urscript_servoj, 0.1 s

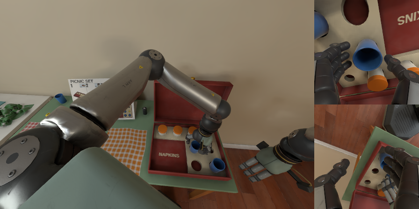R joints 117 46 -123 123 -68 8 18, 451 -231 165, 2 1 -100, -82 57 -1, 73, tips 0 -46 145, 23 44 147, 0 44 146, -23 44 147. L joints 97 7 -115 97 -65 4 95, 471 -3 71, 0 1 -100, -11 99 1, 73, tips 0 47 145, 23 -41 147, 0 -44 147, -23 -40 147. Torso joints 774. Base. Head 32 46. Camera 124 41 682, 59 37 -72, 52 -85 0
servoj([2.0409, 0.7944, -2.1545, 2.1386, -1.1897, 0.1320, 0.3157]) # right
rq_move(108) # right
set_thumb([0.000, -0.046, 0.145]) # right
set_index([0.023, 0.044, 0.147]) # right
set_middle([0.000, 0.044, 0.146]) # right
set_ring([-0.023, 0.044, 0.147]) # right
servoj([1.6985, 0.1197, -2.0156, 1.6893, -1.1361, 0.0727, 1.6631]) # left
rq_move(107) # left
set_thumb([0.000, 0.047, 0.145]) # left
set_index([0.023, -0.041, 0.147]) # left
set_middle([0.000, -0.044, 0.147]) # left
set_ring([-0.023, -0.040, 0.147]) # left
set_torso([0.774])
set_base([0.000, 0.000, 0.0000])
set_head([0.5508, 0.7986])

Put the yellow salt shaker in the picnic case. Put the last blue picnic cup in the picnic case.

servoj([2.0411, 0.7934, -2.1550, 2.1383, -1.1893, 0.1321, 0.3161]) # right
rq_move(109) # right
set_middle([0.000, 0.045, 0.146]) # right
set_ring([-0.023, 0.045, 0.146]) # right
rq_move(109) # left
set_thumb([0.000, 0.046, 0.145]) # left
set_index([0.023, -0.044, 0.147]) # left
set_middle([0.000, -0.044, 0.146]) # left
set_ring([-0.023, -0.044, 0.147]) # left
set_head([0.5479, 0.7981])
